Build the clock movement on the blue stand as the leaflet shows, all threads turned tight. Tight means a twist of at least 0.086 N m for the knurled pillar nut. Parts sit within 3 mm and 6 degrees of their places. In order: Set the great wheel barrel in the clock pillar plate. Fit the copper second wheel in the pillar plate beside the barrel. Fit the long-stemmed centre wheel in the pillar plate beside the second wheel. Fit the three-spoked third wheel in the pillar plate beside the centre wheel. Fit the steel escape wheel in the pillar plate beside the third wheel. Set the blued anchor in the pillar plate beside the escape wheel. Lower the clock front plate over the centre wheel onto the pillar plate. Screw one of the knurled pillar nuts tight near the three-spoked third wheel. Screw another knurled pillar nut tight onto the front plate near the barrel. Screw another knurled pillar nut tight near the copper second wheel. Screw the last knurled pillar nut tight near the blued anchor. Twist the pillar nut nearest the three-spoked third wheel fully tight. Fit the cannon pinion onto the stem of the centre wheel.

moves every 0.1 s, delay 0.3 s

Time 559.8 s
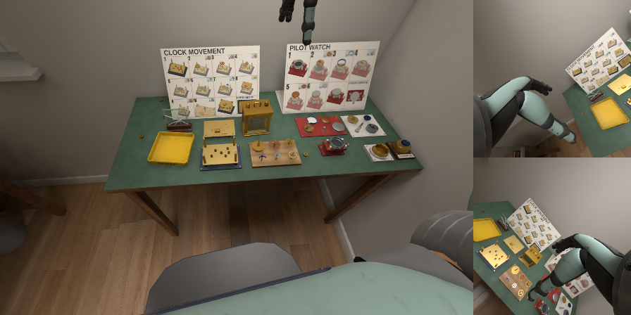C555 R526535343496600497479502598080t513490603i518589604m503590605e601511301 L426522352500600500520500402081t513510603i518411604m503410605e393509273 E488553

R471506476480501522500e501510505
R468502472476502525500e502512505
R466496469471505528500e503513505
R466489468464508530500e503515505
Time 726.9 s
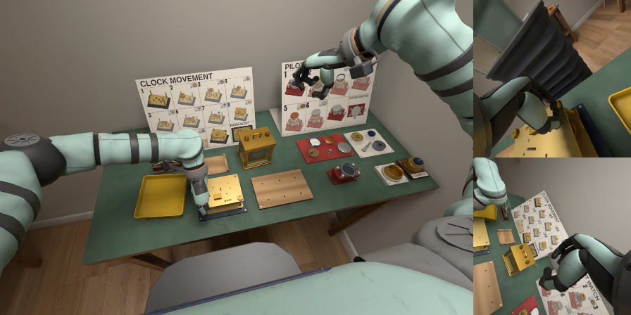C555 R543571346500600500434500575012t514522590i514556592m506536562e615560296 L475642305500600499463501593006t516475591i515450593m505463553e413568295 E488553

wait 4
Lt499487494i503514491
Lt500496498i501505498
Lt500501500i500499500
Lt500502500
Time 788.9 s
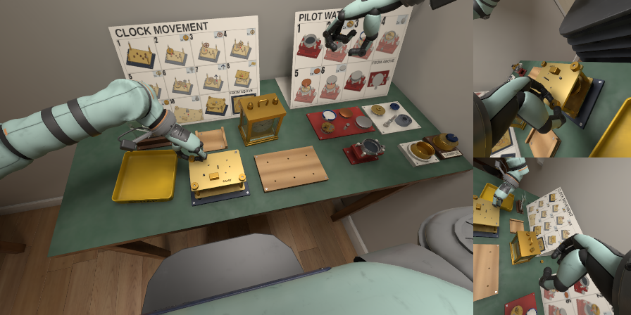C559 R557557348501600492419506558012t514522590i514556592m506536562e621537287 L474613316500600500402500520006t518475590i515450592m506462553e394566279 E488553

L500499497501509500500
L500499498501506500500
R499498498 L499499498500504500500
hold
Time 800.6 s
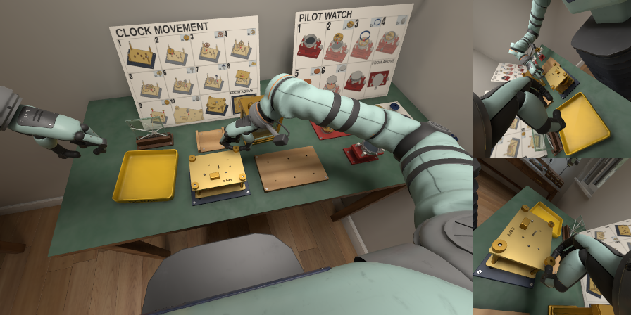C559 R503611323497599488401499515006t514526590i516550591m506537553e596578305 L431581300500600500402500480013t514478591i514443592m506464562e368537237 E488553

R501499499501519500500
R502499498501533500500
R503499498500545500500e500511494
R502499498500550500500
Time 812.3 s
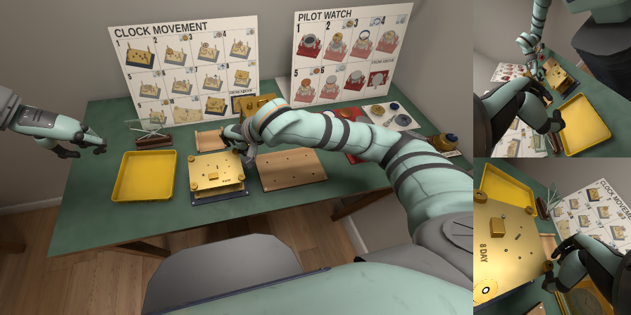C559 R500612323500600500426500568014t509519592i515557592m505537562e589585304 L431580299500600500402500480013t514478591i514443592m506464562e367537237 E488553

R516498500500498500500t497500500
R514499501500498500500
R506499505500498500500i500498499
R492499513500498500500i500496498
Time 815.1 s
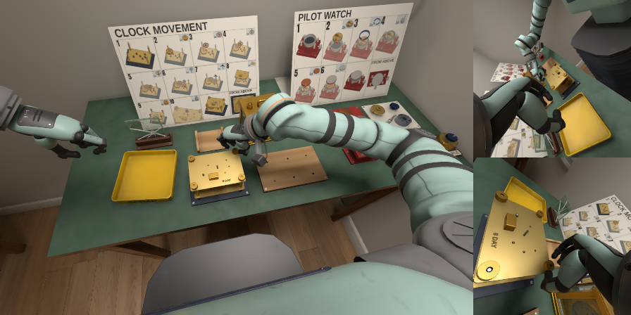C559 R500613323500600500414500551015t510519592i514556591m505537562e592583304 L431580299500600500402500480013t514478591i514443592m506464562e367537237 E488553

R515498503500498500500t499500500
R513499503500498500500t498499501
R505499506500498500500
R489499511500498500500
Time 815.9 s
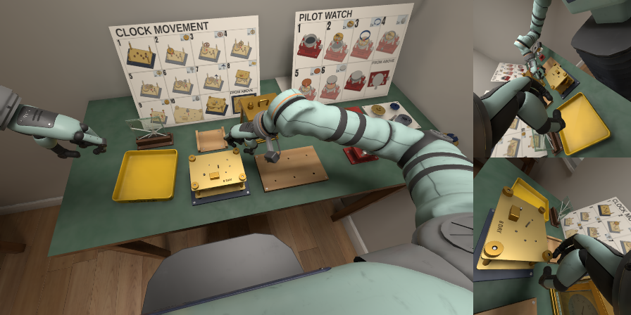C559 R506612324500600500411500546012t515523590i514557592m505537562e597581302 L431580299500600500402500480013t514478591i514443592m506464562e368537237 E488553

R497498487
R493498487500498500500t505500500
R493498488500498500500t506501499
R502499492500498500500t507503498
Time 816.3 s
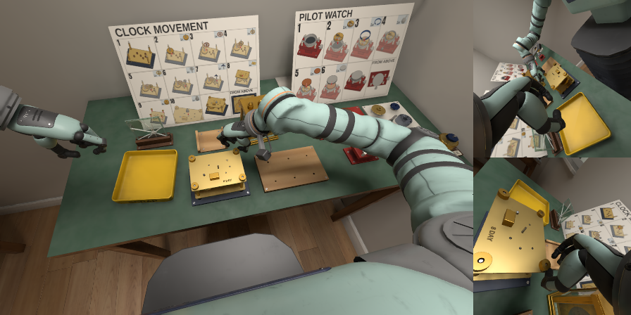C559 R501613325500600500410500543012t511522591i514557592m505537562e594582303 L431581299500600500402500480013t514478591i514443592m506464562e368537236 E488553

R512499498501498499500t504503498
R516499502t501502499
R515499504500498500500t499500500
R512499505t498500500
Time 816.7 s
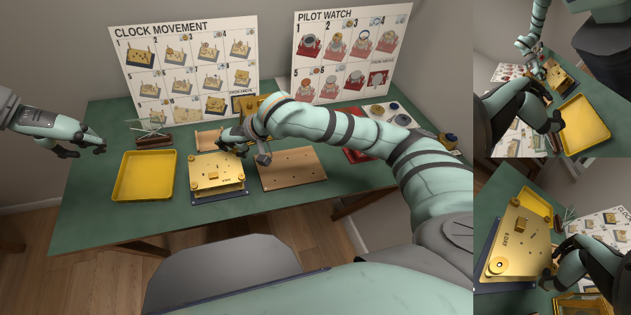C559 R501612321500600500408500540013t515521591i514557592m505537562e594582304 L431580299500600500402500480013t514478591i514443592m506464562e367537237 E488553

R504499507500498500500
R488499510500498500500
R480499509500498500500
R486498500500498500500
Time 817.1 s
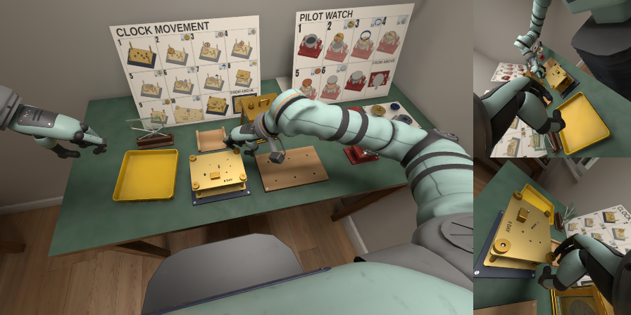C559 R507612323500600500407500537013t515522590i514560592m505537562e600580301 L431581299500600500402500480013t514478591i514443592m506464562e368537237 E488553

R496498492500498500500
R500499488500498501500t501500500
R500499488500498501500t504500500
R499498490500499500500t506499501
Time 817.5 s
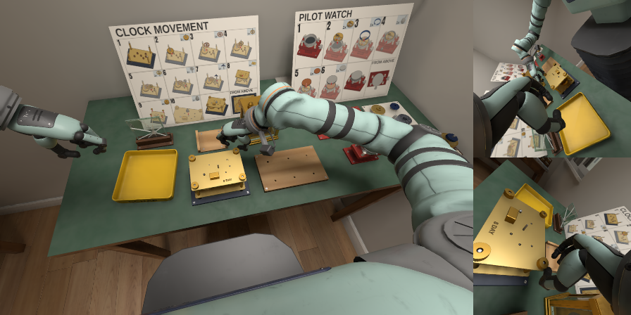C559 R501613326500600500406500535012t514522590i514557592m505537562e594580305 L431581299500600500402500480013t514478591i514443592m506464562e368537237 E488553

Rt508500501
Rt509501500
R497499498t507502499
hold
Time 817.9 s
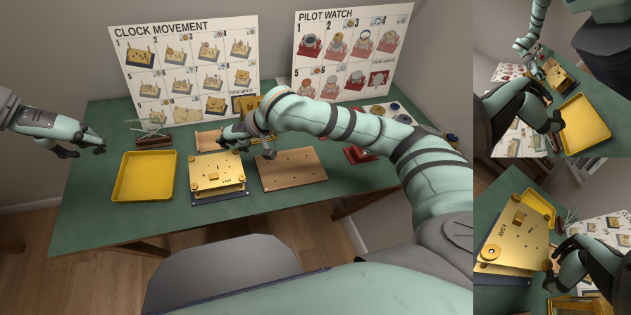C559 R501612323500600500405500532013t509521591i514557592m505537562e594580304 L431580299500600500402500480013t514478591i514443592m506464562e367537236 E488553

Rt502504498
Rt500505498
Rt499505498
R498498499t498506498
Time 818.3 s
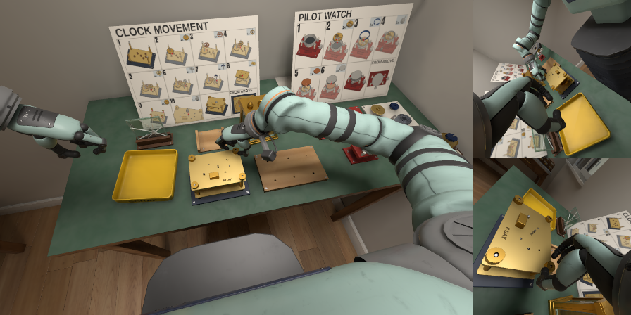C559 R501613323500600500405500532015t518519592i514557592m505537562e594581305 L431580300500600500402500480013t514478591i514443592m506464562e367537237 E488553

R495498496t497506497
R494498494t497507497
R503499496t496507497
R514498499
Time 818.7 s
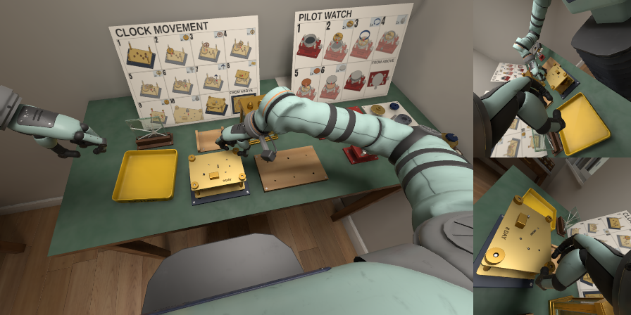C559 R500613322500600500405500532015t518519591i514557592m505537562e594581305 L431580300500600500402500480013t514478591i514443592m506464562e367537237 E488553

R517498502t496504499e514498491
R516498505
R512499506t499497501
R507500507t501496502
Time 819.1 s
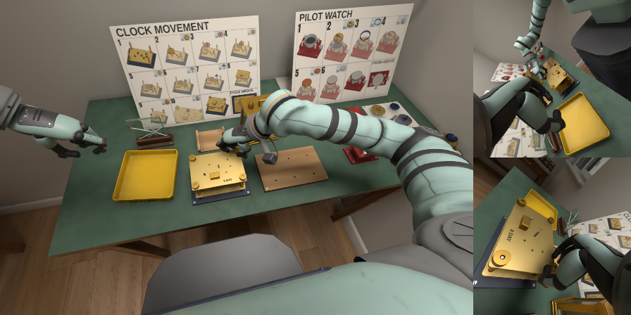C559 R502613321500600500405500532009t516525589i514557592m505537562e596581303 L431581300500600500402500480013t514478591i514443592m506464562e368537237 E488553

R493499508
R480498509
R484498502
R494499494
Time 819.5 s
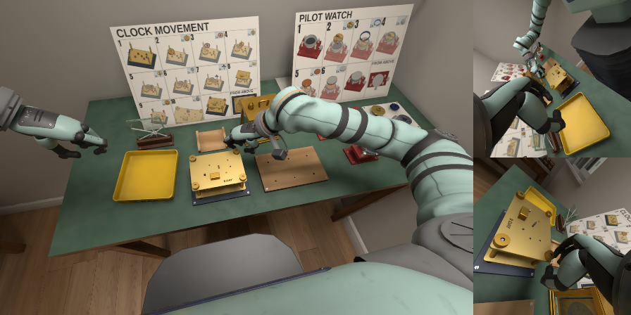C559 R506613323500600500405500532010t513525589i514559592m505537562e600580301 L431581300500600500402500480013t514478591i514443592m506464562e368537237 E488553

R499499490
R499499487
R496499486t505499500
R494499486
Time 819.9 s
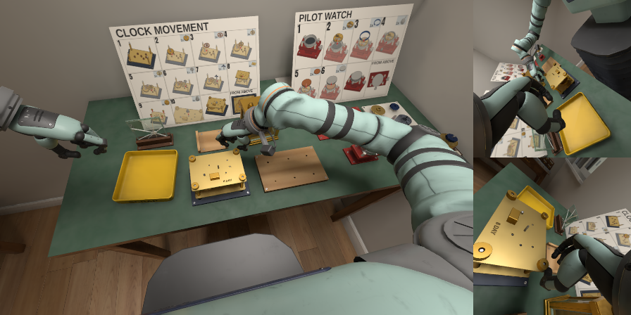C559 R501613326500600500405500532012t513522591i514557592m505537562e594581304 L431581300500600500402500480013t514478591i514443592m506464562e368537237 E488553

R501499488
R509500492t511502499
R513499500t509502498
R514499506t502501500
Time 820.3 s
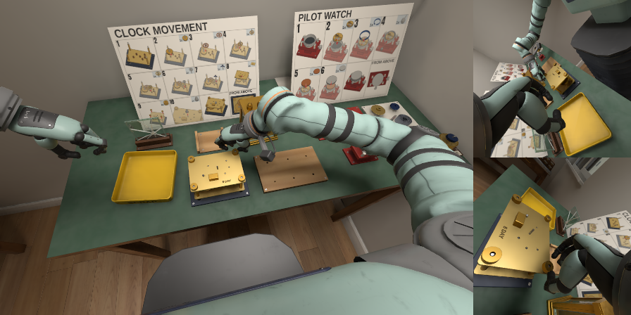C559 R500613322500600500405500532014t506520591i514557592m505537562e593581304 L431581299500600500402500480013t514478591i514443592m506464562e367537236 E488553

R512499507t498500500
R508499508
R494499509
R480498509
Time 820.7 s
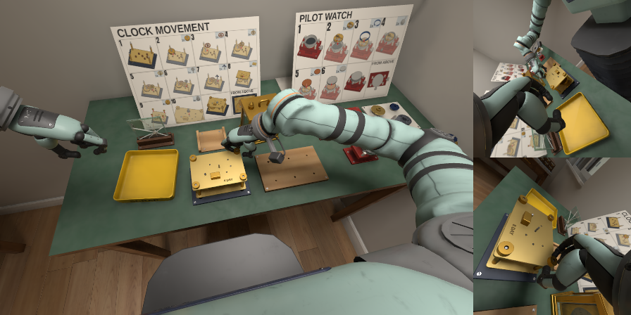C559 R505613322500600500405500532013t518522590i514559592m505537562e599580302 L431581300500600500402500480013t514478591i514443592m506464562e368537238 E488553

R483498502
R494499494
R499499489
R499498487
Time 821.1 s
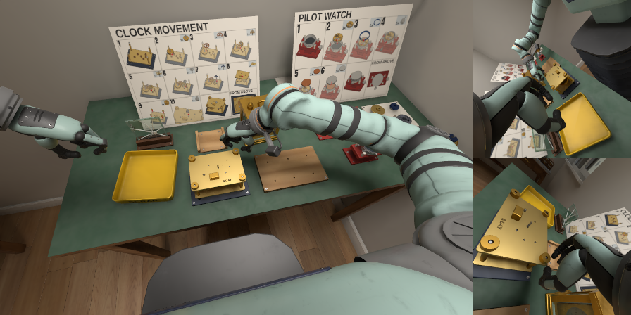C559 R503613325500600500405500532012t515522590i514557592m505537562e595580304 L431581300500600500402500480013t514478591i514443592m506464562e367537237 E488553

R496498486t505500501
R494499486t508500500
R501499489t509502500e502506496
R509500494t510503498
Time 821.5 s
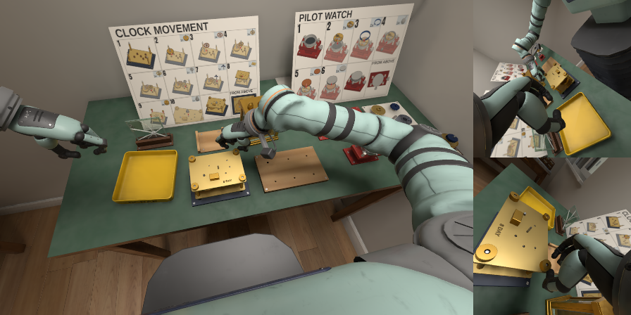C559 R501613323500600500405500532012t508522590i514557592m505537562e594580304 L431581299500600500402500480013t514478591i514443592m506464562e367537236 E488553

R513499501
R514499506t500501500
R512499507t498500500
R508499507
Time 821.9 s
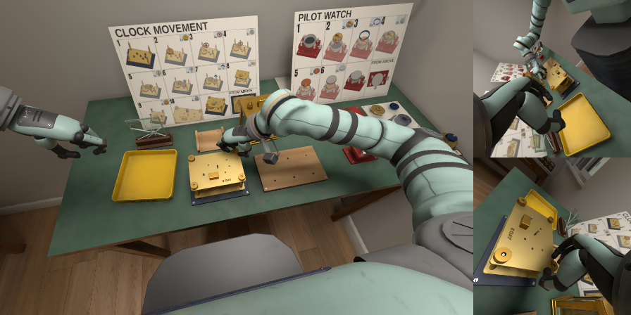C559 R502612321500600500405500532012t515522591i514557592m505537562e596581303 L431581299500600500402500480013t514478591i514443592m506464562e368537237 E488553

R494499508
R480499509
R483498503t499500500
R494498494
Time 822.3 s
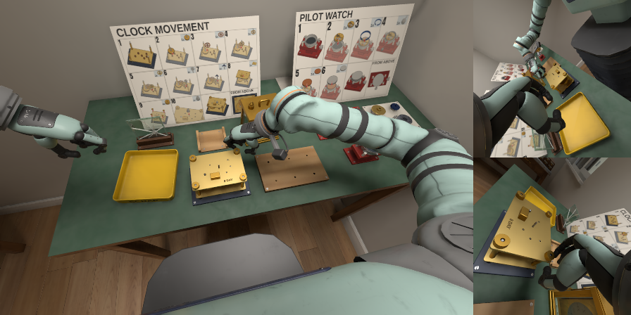C559 R507613323500600500405500532012t515522590i514558592m505537562e600580301 L431581300500600500402500480013t514478591i514443592m506464562e368537237 E488553

R499499489
R499499487t503500500
R496498487t506500500
R494498486
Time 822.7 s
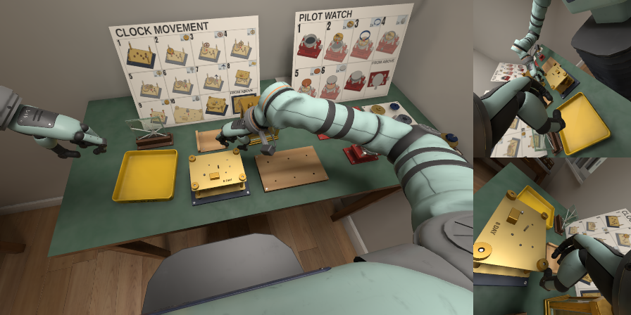C559 R501613325500600500405500532012t512522591i514557592m505537562e594581304 L431581299500600500402500480013t514478591i514443592m506464562e368537237 E488553

R502499487
R511499490t512500500
R514498494t513500500
R514498502t507500500
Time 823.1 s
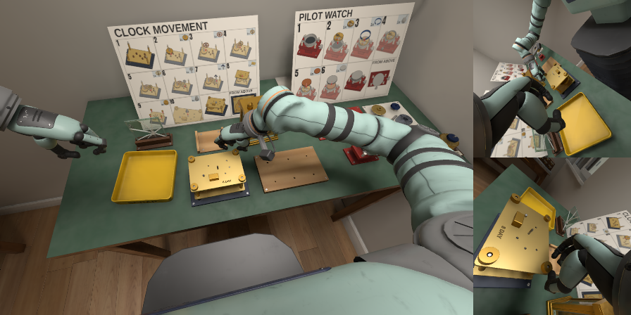C559 R500612322500600500405500532012t504522590i514557592m505537562e593581304 L431581299500600499402500480013t514478591i514443592m506464562e367537235 E488553

R511500507t501500500
R508500510t498500500
R495500511t497500500i501495499
R481499509i501496499
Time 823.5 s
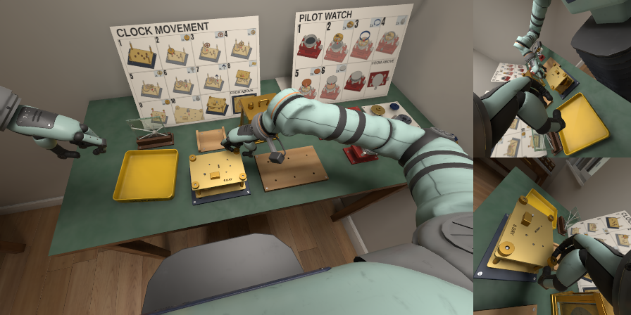C559 R505612322500600500405500532013t517522590i514560592m505537562e599580303 L431581299500600500402500480013t514478591i514443592m506464562e368537238 E488553

R483498502t499500500i500499500
R494498494
R499498489
R499498488i500501500
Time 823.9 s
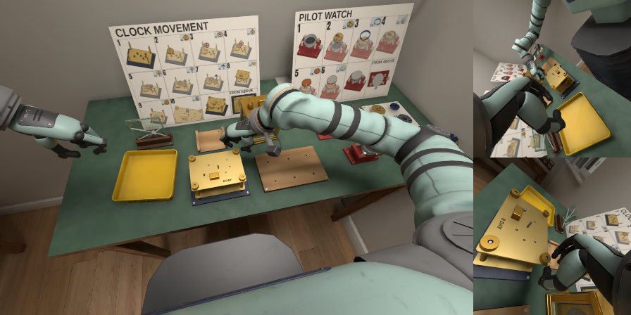C559 R503613325500600500405500532012t515522590i514557592m505537562e595580304 L431581300500600500402500480013t514478591i514443592m506464562e367537237 E488553

R499498490t505501500
Rt508501500
hold
Rt510501500
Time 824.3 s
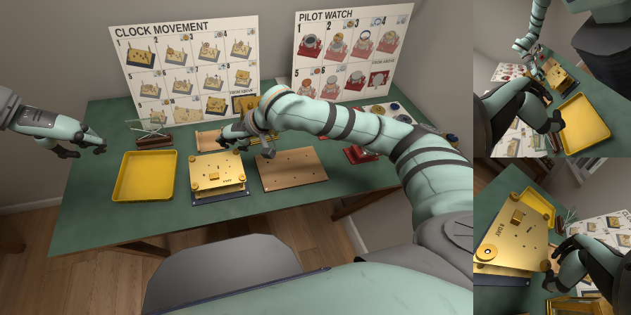C559 R501613323500600500405500532012t508522590i514556592m505537562e594580304 L431581299500600500402500480013t514478591i514443592m506464562e367537236 E488553

Rt511501499
R503499494t512501499
R506499493t513501499
R505499494t513501499
hold
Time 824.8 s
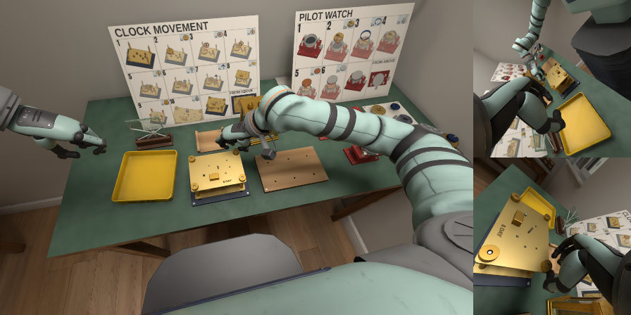C559 R501613323500600500405500532012t508522591i514557592m505537562e594580304 L431581299500600500402500480013t514478591i514443592m506464562e367537236 E488553

Rt498500500
Rt494500501
Rt493499501
Rt496503501i501495500
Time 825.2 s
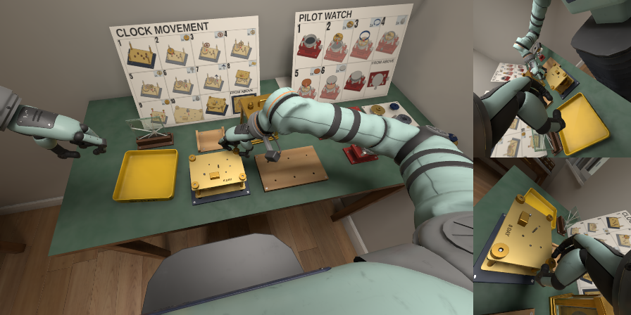C559 R503613323500600500405500532012t522523590i514557592m505537562e596580304 L431581300500600500402500480013t514478591i514443592m506464562e368537237 E488553

R501498498t498500500
Rt499500500i500495500
Ri500495500
Ri500495500
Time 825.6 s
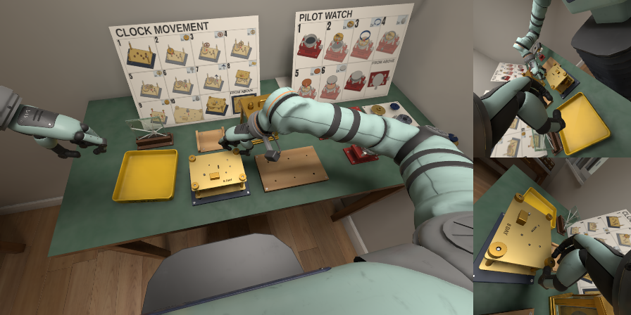C559 R503613322500600500405500532011t515522591i515556592m505537562e596580303 L431581299500600500402500480013t514478591i514443592m506464562e368537237 E488553

Rt500501500i500499500
Rt500508497i501494496m500500499
Rt501514494i502488492m500500497
Rt502518491i504484489
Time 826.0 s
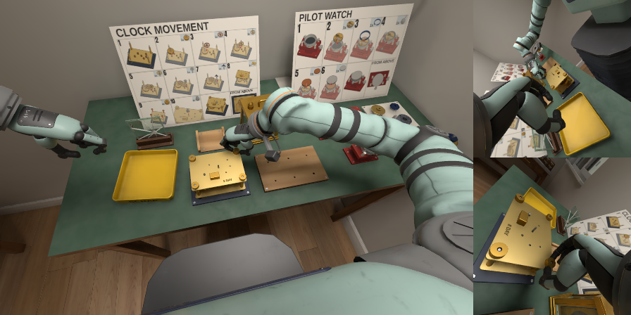C559 R503613322500600500405500532009t515523591i515551592m505537562e596580304 L431581300500600500402500480013t514478591i514443592m506464562e368537237 E488553

Rm500500497
Rt502518491i504483489m500500497
hold
Rm500500497
hold
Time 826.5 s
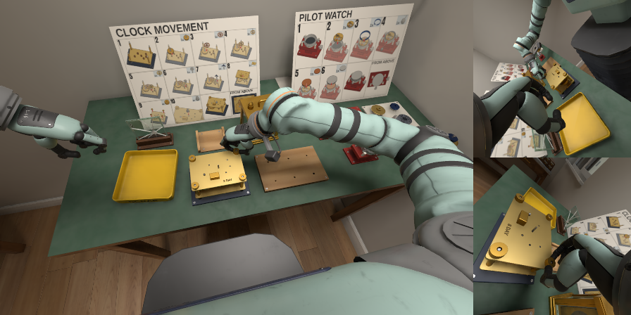C559 R503613322500600500405500532006t514525590i515550591m505537559e596580303 L431581300500600500402500480013t514478591i514443592m506464562e368537237 E488553

hold
R501499499500506500500m500500498e498505498
R501499499500512500500
R501499499500514500500
R501499500500515500500m500501498
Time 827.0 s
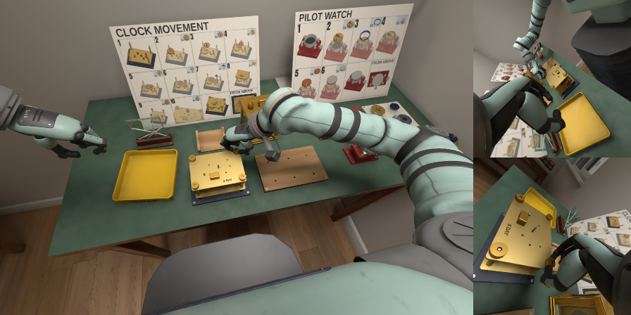C559 R503613322500600500406500533006t514525590i515550592m505537556e596580303 L431581300500600500402500480013t514478591i514443592m506464562e368537237 E488553

R501499500500515500500
R501499500500515500500
R501499500500515500500
R501499499501516500500
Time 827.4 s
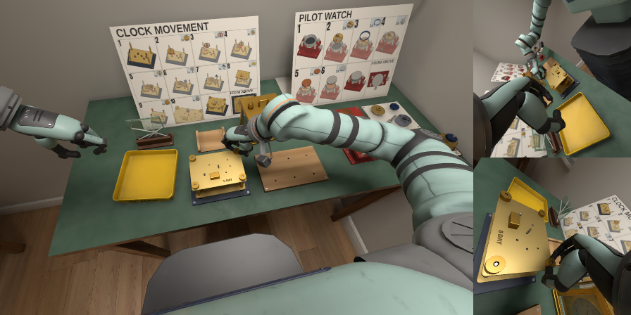C559 R503613323500600500415500553006t513525590i515550592m505537553e596582303 L431581300500600500402500480013t514478591i514443592m506464562e368537237 E488553

R501499499501516500500
R501499499500514500500
R501499499499513500500
R501499499500513500500t507518490i504483489
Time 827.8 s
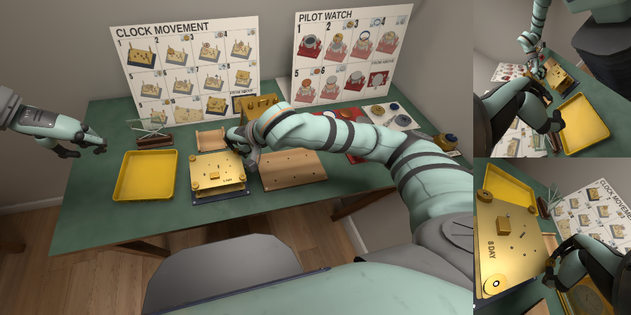C559 R503613322500600500430500571006t511525590i515550592m505538553e593584304 L431581300500600500402500480013t514478591i514443592m506464562e368537237 E488553

R501499499500512500500
R501499499500510500500
hold
hold
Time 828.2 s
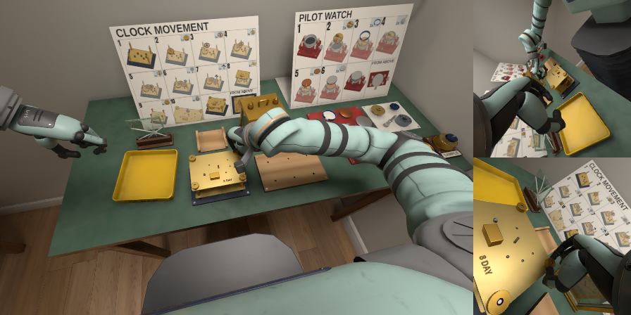C559 R503613322500600500443500582006t511526591i515550592m505538553e590585304 L431581300500600500402500480013t514478591i514443592m506464562e368537237 E488553

hold
R500499499500506500500
R500499498500511500500
R500499498500513500500
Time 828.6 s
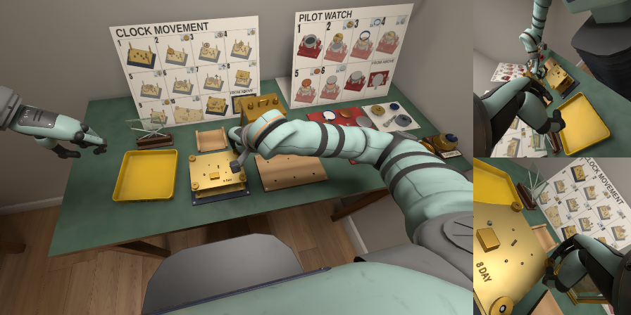C559 R503613322500600500450500587006t511526591i515550592m505538553e588586305 L431581300500600500402500480013t514478591i514443592m506464562e368537237 E488553

R500499498501513500500
R500499498501513500500
R500499498500511500500
R500499498500508500500
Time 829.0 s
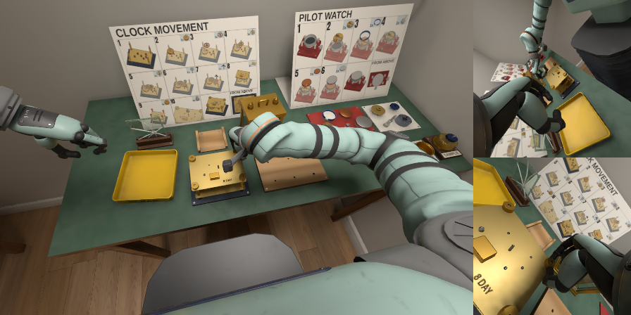C559 R503613322500600500464500593006t511526591i515550592m505538553e585587306 L431581300500600500402500480013t514478591i514443592m506464562e368537237 E488553

R500499498500505500500t509518489i503484490
hold
hold
hold
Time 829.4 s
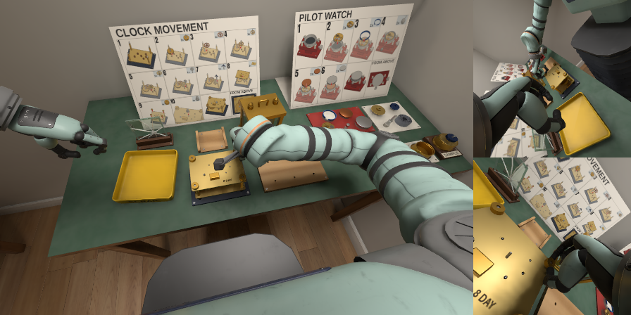C559 R503613322500600500477500597005t510526590i515550592m505538553e581588306 L431581299500600500402500480013t514478591i514443592m506464562e368537237 E488553

hold
R500498499
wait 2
Rt509518489i502483490
Rt507512494i501489494
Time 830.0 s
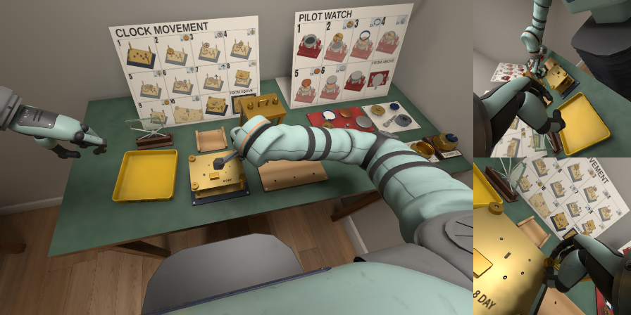C559 R504613322500600500478500598005t511526591i517550592m505538553e581588306 L431581299500600500402500480013t514478591i514443592m506464562e368537237 E488553

Rt501502499i500498499
Rt500499500i500501500
Rt500498500i500502500
Rt500497500i500502500
R500499499t500497500i500503500
Rt501494499i499507499m500499503
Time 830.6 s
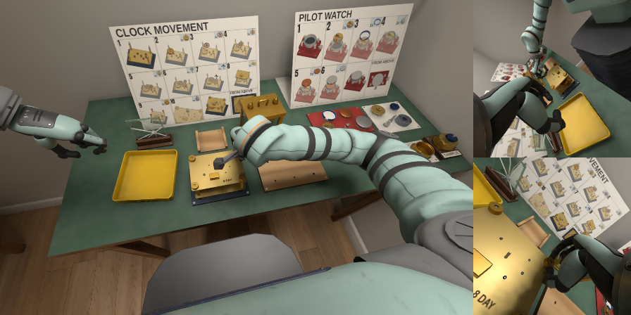C559 R504613322500600500478500598006t511526591i517551592m505538553e581588306 L431581300500600500402500480013t514478591i514443592m506464562e368537237 E488553

Rt502496500i498506500m500500505
Rt503498500i498504500m500500505
Rm500500505
R501498499500497500500t502501500m500500504
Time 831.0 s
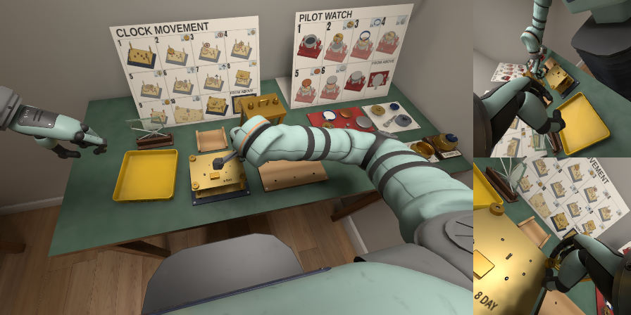C559 R504613322500600500478500598012t510522591i517555592m505538553e581588307 L431581300500600500402500480013t514478591i514443592m506464562e368537237 E488553

R500499499500490500500m500499504
R500500499500484500500
R500499499500482500500
R501498499500482500500
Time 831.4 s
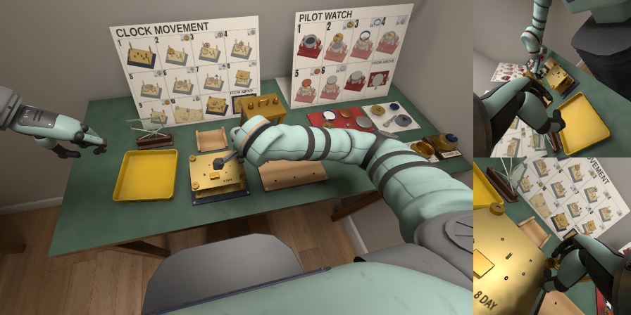C559 R504613322500600500477500597016t513519591i515558592m505537560e581588307 L431581300500600500402500480013t514478591i514443592m506464562e368537237 E488553

R501498499500482501500
R500499499500482501500
R500499500500482500500
R501499500500482500500
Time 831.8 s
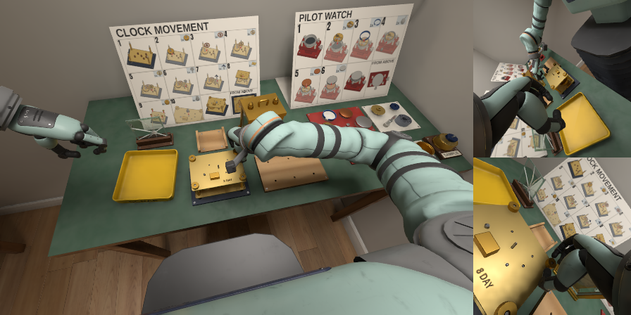C559 R503613322501600500453500588015t514520591i515558592m505536562e587586305 L431581300500600500402500480013t514478591i514443592m506464562e368537237 E488553

R501499499500482500500
R501499499500482500500
R500498499500482501500
R500498500500482501500
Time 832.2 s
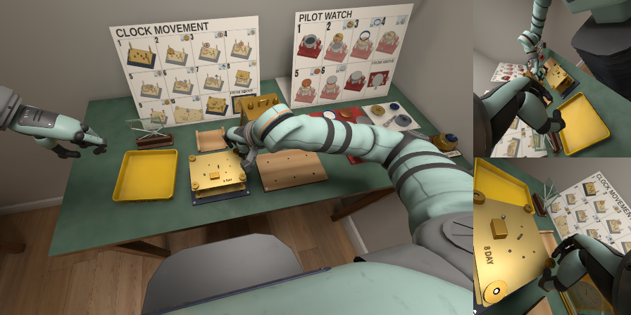C559 R503613322500600500430500572015t514520591i515558592m505536562e592584304 L431581300500600500402500480013t514478591i514443592m506464562e368537237 E488553

R500499499500484500500
R501499499500488500500
R501499499500494500500
hold
